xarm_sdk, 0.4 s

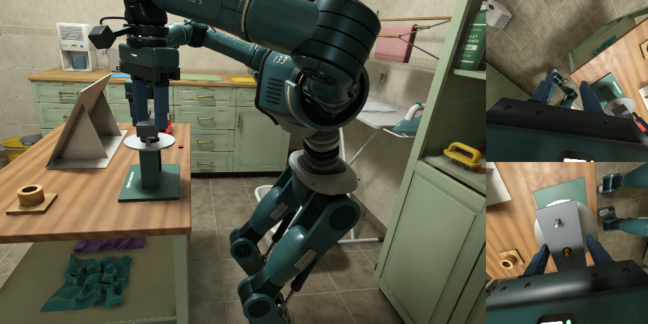R 474 -42 202, -1 0 -100, -100 -2 1, 70. L 422 318 315, 1 0 -100, 62 -79 1, 52. Base. Camera 353 859 469, -17 -90 -40, -99 16 6
right.set_servo_cartesian([474.4, -42.0, 201.6, 179.5, 0.0, -88.8])
right.set_gripper_position(538)
left.set_servo_cartesian([421.9, 317.9, 315.2, 179.6, -0.6, 38.1])
left.set_gripper_position(399)
base.move(0.0, 0.0, 0.0)

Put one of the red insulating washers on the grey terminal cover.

right.set_servo_cartesian([473.8, -45.2, 230.5, 179.5, -0.1, -88.7])
right.set_gripper_position(267)
base.move(0.0, 0.1, 0.0)
